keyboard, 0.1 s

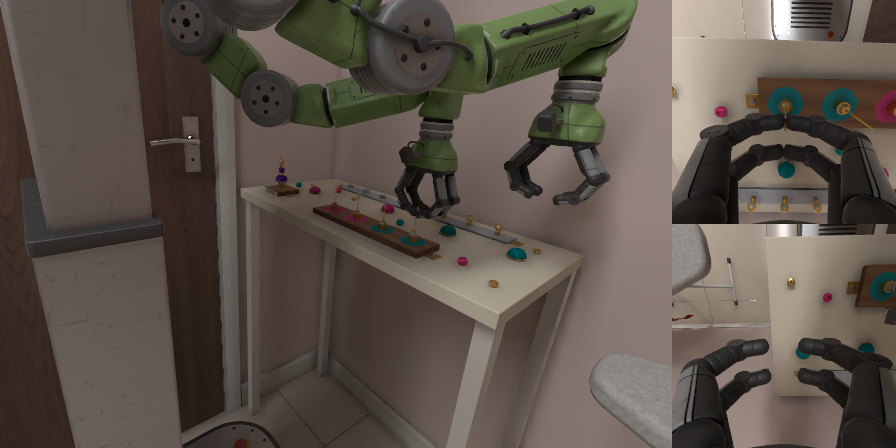R 347 122 540, 0 100 0, -65 0 76, 28, tips 18 -22 131, 18 22 130, -18 22 130, -18 -22 130. L 183 194 648, 0 100 0, -65 0 76, 0, tips 18 8 130, 18 -7 131, -18 -7 131, -18 7 131. Base. Camera 257, 2 32 95, 100 -7 0

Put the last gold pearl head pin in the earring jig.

R> x1 L> f1
